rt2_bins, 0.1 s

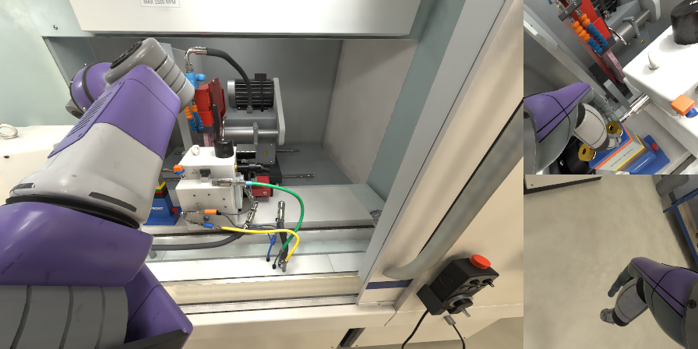R 60 -372 640, -48 4 -88, 68 -62 -39, 13, tips 14 27 125, 15 67 125, 6 44 74, -10 40 66. L 277 703 1182, -1 0 -100, -86 -50 1, 20, tips 15 -28 124, 23 -63 125, 6 -63 125, -10 -42 56. Base. Head 37 31. Camera 73 55 1458, 68 52 -52, 60 -80 0

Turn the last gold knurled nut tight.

0 128 128 128 128 128 128 219 128 128 128 128 128 128 128 128 128 128 128 128 128 128 128 128 129 92 241 128 128 128 128 128 128 128 128 128 128 128 128 128 128 128 128 128
